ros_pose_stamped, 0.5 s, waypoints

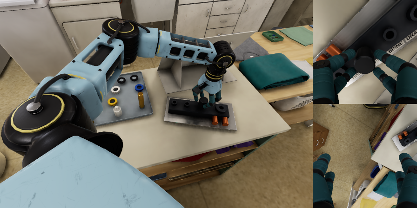R 541 -179 488, 0 0 -100, 0 100 0, 112, tips 19 -66 131, 19 66 131, -19 66 131, -19 -66 131. L 535 210 98, 0 0 -100, 9 100 0, 31, tips 18 23 131, 19 -24 132, -19 -24 131, -19 23 131. Base. Head 46 52. Camera 107 55 596, 42 44 -79, 72 -69 0
right_pose: {position: {x: 0.5410, y: -0.1790, z: 0.4883}, orientation: {x: 0.000, y: -1.000, z: 0.000, w: 0.001}}
right_gripper: {position: 0.1117}
right_thumb: {thumb_x: 0.0186, thumb_y: -0.0658, thumb_z: 0.1312}
right_index: {index_x: 0.0186, index_y: 0.0657, index_z: 0.1312}
right_middle: {middle_x: -0.0186, middle_y: 0.0657, middle_z: 0.1312}
right_ring: {ring_x: -0.0186, ring_y: -0.0657, ring_z: 0.1312}
left_pose: {position: {x: 0.5354, y: 0.2104, z: 0.0977}, orientation: {x: -0.043, y: -0.999, z: -0.001, w: 0.000}}
left_gripper: {position: 0.0306}
left_thumb: {thumb_x: 0.0184, thumb_y: 0.0232, thumb_z: 0.1310}
left_index: {index_x: 0.0186, index_y: -0.0236, index_z: 0.1315}
left_middle: {middle_x: -0.0186, middle_y: -0.0237, middle_z: 0.1315}
left_ring: {ring_x: -0.0186, ring_y: 0.0234, ring_z: 0.1310}
base: {forward: 0.0000, left: 0.0000, turn_left: 0.000}
head: {pan: 0.806, tilt: 0.907}

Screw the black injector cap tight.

right_pose: {position: {x: 0.5411, y: -0.1791, z: 0.4883}, orientation: {x: 0.000, y: -1.000, z: 0.000, w: 0.001}}
left_pose: {position: {x: 0.5351, y: 0.2101, z: 0.0975}, orientation: {x: 0.235, y: -0.972, z: -0.001, w: 0.001}}
left_gripper: {position: 0.0020}
left_thumb: {thumb_x: 0.0184, thumb_y: 0.0101, thumb_z: 0.1276}
left_index: {index_x: 0.0186, index_y: -0.0037, index_z: 0.1249}
left_middle: {middle_x: -0.0186, middle_y: -0.0045, middle_z: 0.1251}
left_ring: {ring_x: -0.0186, ring_y: 0.0054, ring_z: 0.1257}
base: {forward: 0.0001, left: -0.0001, turn_left: 0.000}
head: {pan: 0.804, tilt: 0.907}
